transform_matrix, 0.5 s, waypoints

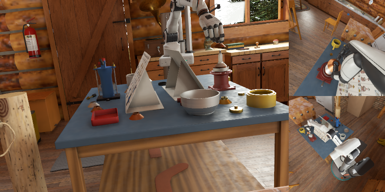R 812 330 997, -6 19 -98, 97 24 -1, 12, tips 25 42 155, 25 87 156, 9 64 89, -14 61 80, -32 59 72. Base. Camera 2378 155 1097, -95 -19 -23, -16 98 -11
matrix: -0.235 0.970 -0.060 0.812 0.951 0.242 0.191 0.330 0.200 -0.012 -0.980 0.997; gripper: 0.012; thumb: 0.025 0.042 0.155; index: 0.025 0.087 0.156; middle: 0.009 0.064 0.089; ring: -0.014 0.061 0.080; little: -0.032 0.059 0.072
base: 0.000 0.000 0.000

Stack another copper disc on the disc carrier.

matrix: -0.226 0.973 -0.042 0.827 0.954 0.230 0.193 0.333 0.198 0.004 -0.980 0.992; gripper: 0.000; thumb: 0.025 0.046 0.154; index: 0.025 0.084 0.155; middle: 0.009 0.064 0.091; little: -0.031 0.060 0.073
